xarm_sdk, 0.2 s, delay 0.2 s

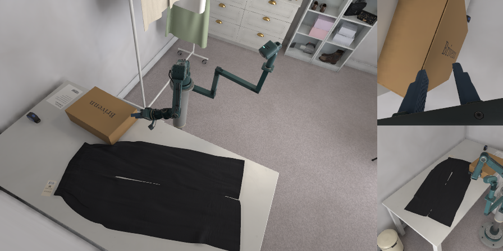R 408 -123 911, 23 -89 -40, 53 -23 82, 36. Camera 1076 474 2021, -56 -20 -81, -43 90 7
arm.set_servo_cartesian([408.0, -123.0, 911.3, 116.0, 24.9, 25.9])
arm.set_gripper_position(277)

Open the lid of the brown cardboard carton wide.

arm.set_servo_cartesian([396.8, -140.2, 863.6, 107.8, 23.1, 15.9])
